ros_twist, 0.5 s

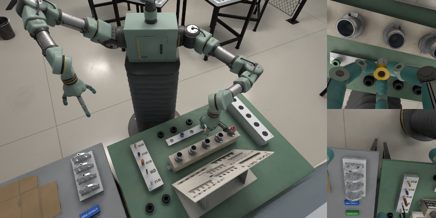R 397 -336 318, 0 0 -100, 0 100 0, 142, tips 0 -82 147, 71 41 147, -71 41 147. L 478 284 171, 0 0 -100, 93 -37 0, 19, tips 0 17 146, 15 -8 147, -17 -9 146. Base. Camera 980 32 1044, -59 2 -80, 3 100 1

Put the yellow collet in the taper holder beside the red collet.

right_twist: {linear: {x: 0.000, y: 0.001, z: 0.000}, angular: {x: 0.00, y: 0.00, z: 0.00}}
right_gripper: {position: 0.142}
right_thumb: {thumb_x: 0.000, thumb_y: 0.000, thumb_z: 0.000}
right_index: {index_x: 0.000, index_y: 0.000, index_z: 0.000}
right_middle: {middle_x: 0.000, middle_y: 0.000, middle_z: 0.000}
left_twist: {linear: {x: 0.014, y: 0.126, z: 0.008}, angular: {x: 0.00, y: 0.00, z: 0.00}}
left_gripper: {position: 0.005}
left_thumb: {thumb_x: 0.000, thumb_y: 0.000, thumb_z: 0.000}
left_index: {index_x: 0.000, index_y: 0.000, index_z: 0.000}
left_middle: {middle_x: 0.000, middle_y: 0.000, middle_z: 0.000}
cmd_vel: {linear: {x: 0.000, y: 0.000}, angular: {z: 0.000}}
